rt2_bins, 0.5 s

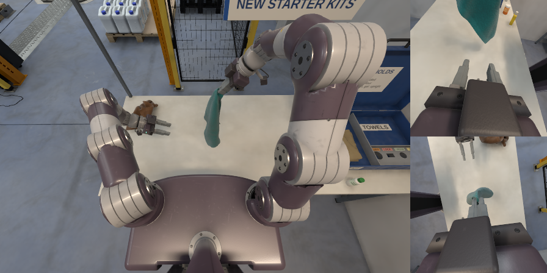R 473 -68 1264, 7 50 -87, 100 0 8, 3. L 458 202 982, 0 -88 -48, -100 0 -1, 43. Base. Head 0 62. Camera 8 1 1751, 47 0 -88, 0 -100 0

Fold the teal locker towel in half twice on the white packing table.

0 128 128 128 128 128 128 255 128 128 128 128 128 128 137 128 128 128 128 128
